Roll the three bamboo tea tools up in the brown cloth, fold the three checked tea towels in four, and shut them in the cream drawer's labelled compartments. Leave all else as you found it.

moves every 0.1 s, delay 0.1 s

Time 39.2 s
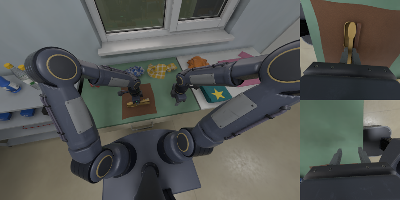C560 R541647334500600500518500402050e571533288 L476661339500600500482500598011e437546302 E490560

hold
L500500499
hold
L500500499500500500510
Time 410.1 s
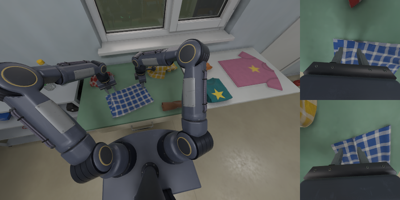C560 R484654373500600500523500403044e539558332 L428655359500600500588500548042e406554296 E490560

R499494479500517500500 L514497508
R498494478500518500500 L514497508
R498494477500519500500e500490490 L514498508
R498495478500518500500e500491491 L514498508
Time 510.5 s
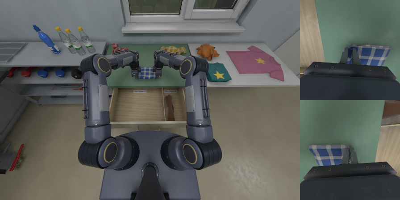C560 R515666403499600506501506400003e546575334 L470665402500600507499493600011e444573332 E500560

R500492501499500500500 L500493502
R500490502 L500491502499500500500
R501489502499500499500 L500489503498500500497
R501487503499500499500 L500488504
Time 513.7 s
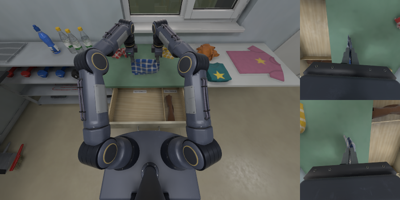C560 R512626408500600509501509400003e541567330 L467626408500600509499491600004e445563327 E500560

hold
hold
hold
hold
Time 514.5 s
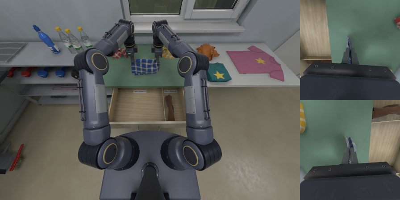C560 R512626408500600509501509400003e541567330 L467626408500600509499491600004e445564327 E500560

hold
hold
hold
hold
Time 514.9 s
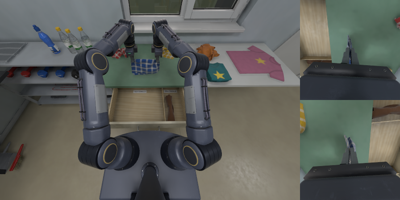C560 R512626408500600509501509400003e541567330 L467626408500600509499491600004e445564327 E500560

hold
hold
hold
hold
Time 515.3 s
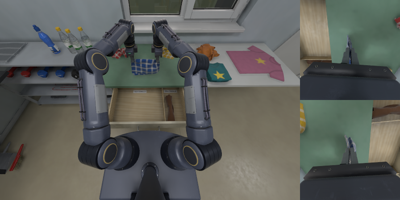C560 R512626408500600509501509400003e541567330 L467626408500600509499491600004e445564327 E500560

hold
R498499494 L498499494
R496498488 L496498488
R494497482500500500500 L494497482500500500500
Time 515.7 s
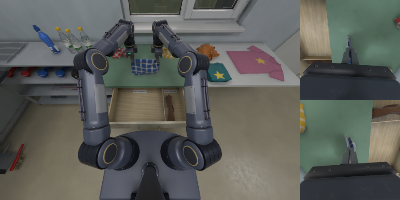C560 R512626407500600508501508400003e542566329 L467626407500600508499492600004e445563326 E500560

R493498478 L492498478
R491498476499500500500 L491498476499500500500
R491498474 L491498474
R491498473499500500500 L491498474499500500500
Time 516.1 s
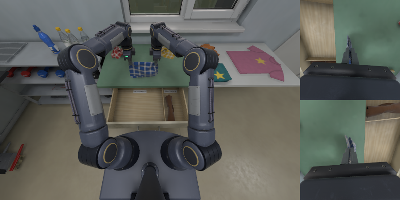C560 R509625399500600508501508400003e544559324 L463625399500600508499492600004e439555320 E500560

R490498474498500500500 L490498474499500500500
R490498475 L490498475498500500500
R491499477498500500500 L490499477
R492501479498500500500 L491502479498500500500
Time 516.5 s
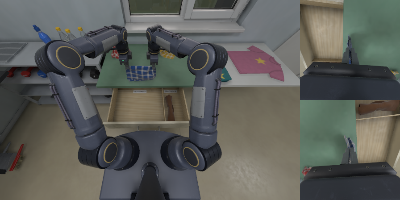C560 R505625388500600506501506400003e545552319 L459625388500600506499494600004e434548312 E500560

R492506480498500500500 L492506480498500500500
R491511480498500500500 L492511480497500500500
R491515481497500500500 L491514481497500500500
R493517485497500500500 L492517485
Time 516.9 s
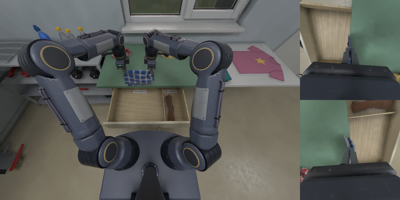C560 R501628380500600503501503400003e545549316 L456628379500600503499497600004e430545307 E500560

R495518489 L495518490499500500500
R497519493 L497519494499500501500
R498520497 L498520496
R499522499 L498522498
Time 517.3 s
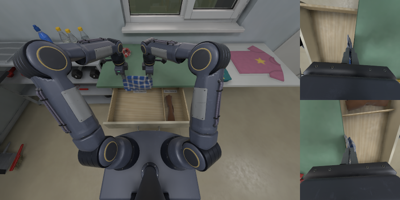C560 R498636375500600500501500400003e544550317 L453636375500600500499500600004e429545307 E500560

R499524498 L498524498
R499526498 L499525499
R500525499 L499525499
R500525499 L500525499
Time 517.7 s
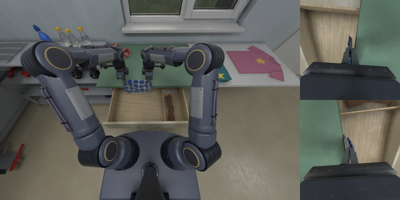C560 R497646374500600500501500400003e542553320 L452646374500600500499500600004e428548310 E500560

R500523498 L500523498
R500521498 L500521498
R500518498 L500519498
R501517498 L500516498
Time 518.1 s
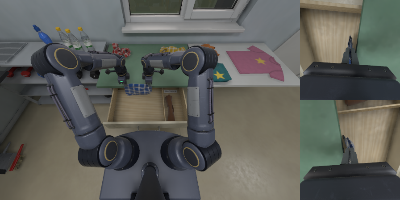C560 R497657374500600500501500400003e541557323 L452657374500600500499500600004e429552314 E500560

R501515498 L500514498
R501514498 L500514497
R500513497 L501514497
R500513494 L501513495
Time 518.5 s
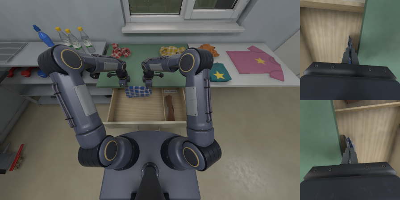C560 R497664374500600500501500400003e540560325 L452664373500600500499500600004e429555317 E500560

R501513491 L500513491
R501513487 L500512487
R500513484 L500513483
R500513482 L501513482
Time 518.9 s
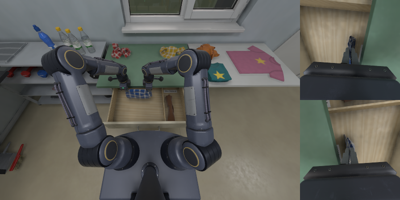C560 R497670370500600500501500400003e539561325 L452670370500600500499500600004e429556319 E500560

R501514481 L501513482
R501515482 L500514482
R500515483 L500515482
R500515482501500500500 L500516482501500500500
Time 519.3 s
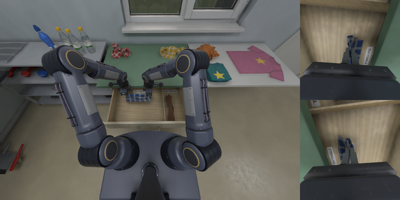C560 R497677363500600500501500400003e537561325 L452676362500600500499500600004e430556319 E500560

R501515481502500500500 L500516482502500500500
R501516481502500500500 L501516481502500500500
R500516481502500500500 L501516481502500500500
R501515482502500500500 L500515483503500500500
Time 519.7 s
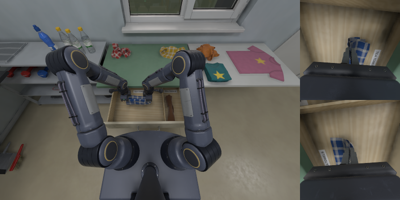C560 R497684355500600503501503400003e533561324 L452684355500600502499498600004e432557320 E500560

R501515483502500500500 L500514483
R501513484502500500500 L500513483502500500500
R500513483502500500500 L500513484502500500500
R500512484502500500500 L501512485502500500500
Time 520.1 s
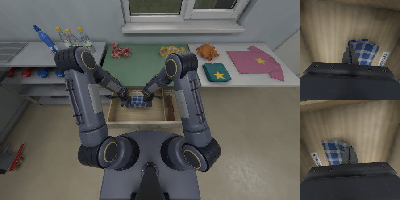C560 R497690348500600505501505400003e526562323 L452691347500600505499495600004e438558322 E500560

R500511486502500500500 L500511485502500501500
R501510487 L500510486
R501510489501500500500 L501509489501500500500
R500509491 L500509491
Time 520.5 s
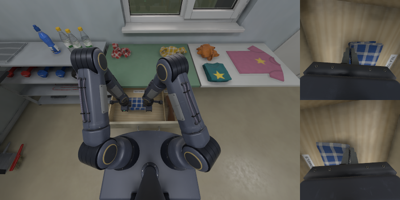C560 R497696342500600508501508400003e519564321 L452696341500600508499492600004e448560325 E500560

R500508493 L500508493
R501506494 L500507495
R501505495 L500506496
hold
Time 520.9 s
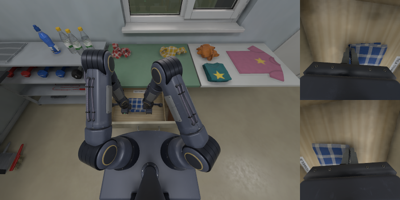C560 R497699339500600508501508400003e514566320 L452699339500600509499491600004e453563327 E500560

L500503498500500500500
hold
hold
R500499499500500500510 L500503497499500500510
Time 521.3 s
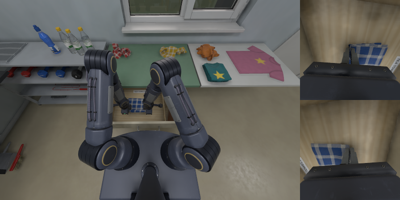C560 R497700338500600508501508400003e514566320 L452699338500600509499491600004e455563327 E500560

R500499498500500500513 L500503496499500500512
R500499496 L500503495498500500500
R501499495499500500521 L500502494498500500518
R500499495 L501499495499500500500
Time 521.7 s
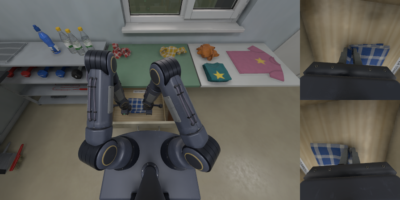C560 R497700337500600508501508400018e513566319 L452700337500600508499492600023e454563327 E500560

R500499495499500500507 L501498495499500500507
R500499495499500500500 L500498495499500500500
R501499495499500500504 L500499495499500500504
R500499495 L501499496499500500500
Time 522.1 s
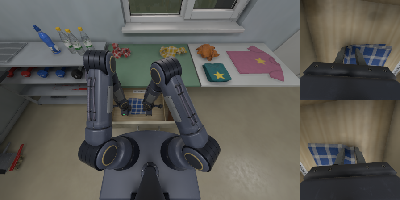C560 R497700335500600506501506400035e514566319 L452700335500600506499494600036e454563327 E500560

R500499496499500500500 L501499496
hold
hold
L500499499
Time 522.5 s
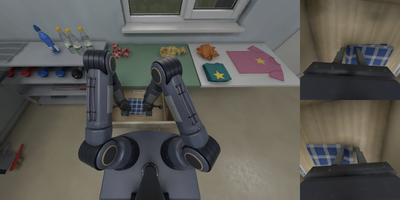C560 R497700334500600505501505400035e514565320 L452700334500600506499494600036e454563327 E500560

R501499497 L500499498499500500500
R501499494499500500500 L500499495
R500499492498500500500 L500499492498500500500
R500498491497500500500 L501498490497500500500
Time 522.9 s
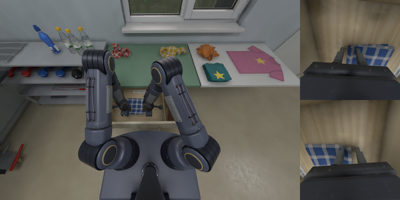C560 R498700333500600504501504400035e514565320 L452700333500600504499496600036e453563327 E500560

R500497490497500500500 L500497490497500500500
R500497491 L500497491
R500497493499500501500 L501497493499500500500
R501495496 L501495496
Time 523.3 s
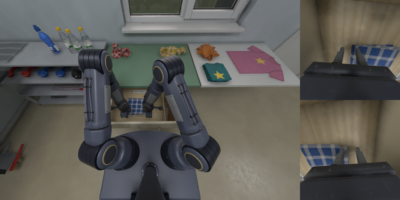C560 R497699329500600501501501400035e516565320 L452699329500600501499499600036e451562326 E500560

R501493499 L500493498
R500489499 L500489499
R500486499 L500486499
R500484499 L500484499
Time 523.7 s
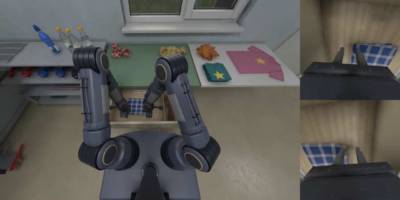C560 R497695329500600500501500400035e518562319 L452695329500600500499500600036e449559324 E500560

R501482500 L501482500
R502481500 L500480500
R503479501 L499479501
R507474503 L496475503
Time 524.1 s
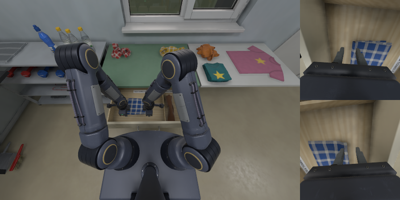C560 R498687329500600500501500400035e523556317 L452687329500600500499500600036e443552318 E500560

R513470507500500500505 L494470506500500500504
R518466510 L491465510
R522463512 L488463513
R526460514 L486460515
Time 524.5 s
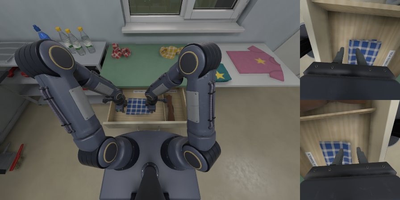C560 R504674333500600500501500400040e535548313 L449674332500600500499500600038e431545307 E500560

R527461515 L486460515
R528462516 L486461515
R527464515 L486464515
R525466514 L487466515
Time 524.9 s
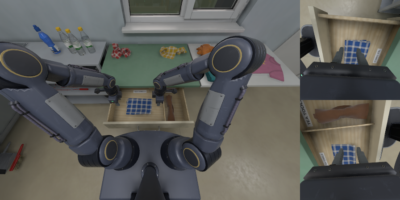C560 R515657340500600500501500400040e553540306 L442657339500600500499500600040e423539293 E500560

R522470512 L489471512
R517477510 L491478509
R511484506 L494484506
R506492503 L497492503
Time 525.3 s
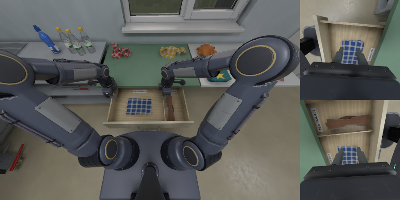C560 R524645345499600500501500400040e562537298 L438646344500600500499500600040e420536287 E500560

hold
hold
hold
R500499499 L500498499
R500494499e498495501 L500494499e501495502
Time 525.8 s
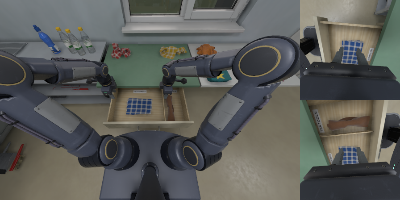C560 R525644345500600500501500400040e563537297 L437644345500600500499500600040e420536286 E500560

R500486499e498487501 L501486500e501487502
R500480499500500500500e499481501 L501479500e501481502
R501477499e500479501 L500477499e500479500
R500478499e500479501 L500478499e500479501
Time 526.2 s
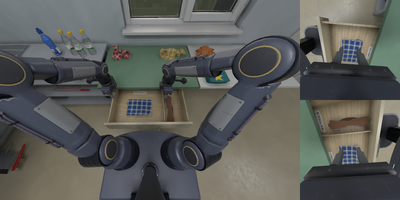C560 R525644345500600500501500400040e563537297 L437644345500600500499500600040e421537286 E500560

R500482499e499481503 L500482499e500481503
R500491499 L500491499
L500498499
hold
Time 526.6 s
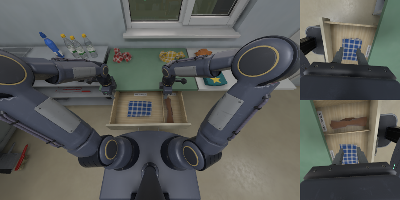C560 R525645345500600500501500400040e563536298 L437645345500600500499500600040e421536286 E500560

hold
hold
hold
B505500500
B516499500
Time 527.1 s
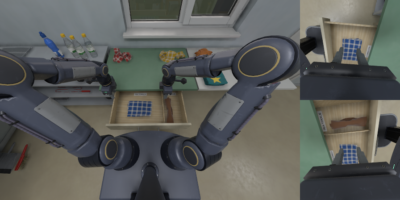C560 R525644345500600500501500400040e563536297 L437644345500600500499500600040e421536286 E500560

B529499500
B541498500
B551498501
B558498501
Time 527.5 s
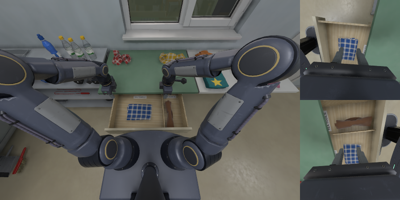C560 R525644346500600500501500400040e563537298 L437644345500600501499499600040e421536287 E500560

B561497500
B562497500
B562497501
B556498500
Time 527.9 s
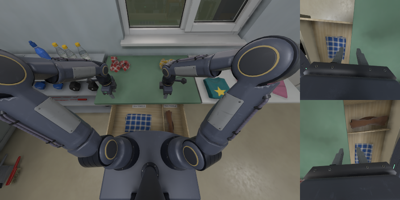C560 R525644346500600500501500400040e563537298 L437644345500600500499500600040e421536286 E500560

B549498500
B540499500
B526499500
B513499500
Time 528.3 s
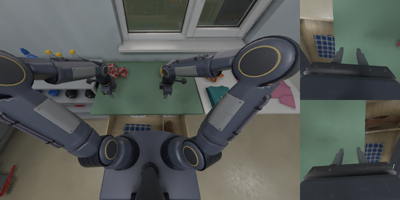C560 R525644345500600500501500400040e563536296 L437644344500600500499500600040e421536284 E500560

hold
hold
hold
R501500501
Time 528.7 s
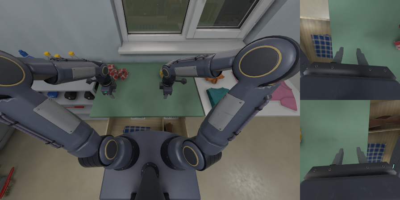C560 R525644345500600500501500400040e563536297 L437644345500600501499499600040e421536285 E500560

hold
hold
R501500500
R503501506
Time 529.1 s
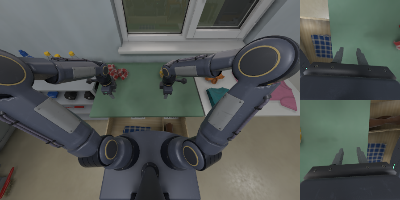C560 R525644345500600500501500400040e563536297 L437644345500600500499500600040e421536286 E500560

R506503513501501500500
R510505521501502500500
R513507526501503500500
R515508531501503500500
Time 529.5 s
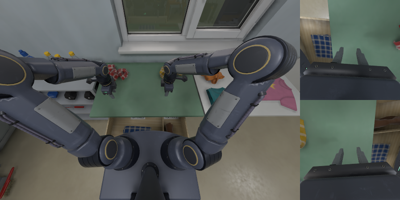C560 R528646353500600501499501400040e563538300 L437644345500600500499500600040e421536286 E500560

R516509535501503500500
R517509538502503500500
R518510540502503500500
R518510541502503500500
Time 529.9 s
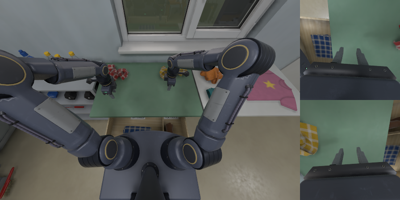C560 R535650368500600502494502400040e563544309 L437644345500600500499500600040e421536286 E500560

R519511542502504500500
R519510541502504500500
R518510540502503500500
R516509537502503500500
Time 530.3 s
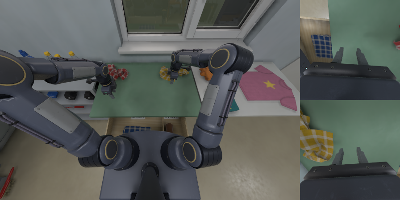C560 R543655387500600504489504401040e564554319 L437644345500600500499500600040e421536286 E500560

R515509534502503500500
R514508531502503500500
R511506526
R509504519501502500500
